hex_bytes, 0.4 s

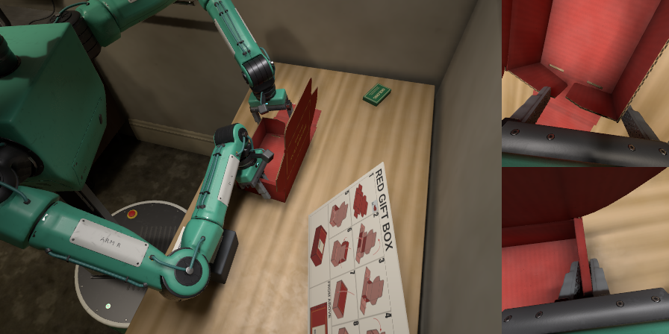R -24 878 560, 41 86 -29, -37 -13 -92, 16. L 13 842 805, 23 97 -5, -95 23 22, 101. Base. Camera 905, -7 80 60, 100 8 0

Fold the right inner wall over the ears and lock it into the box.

7FB80080680A7FF7F5EA0800800800800800800154800800800
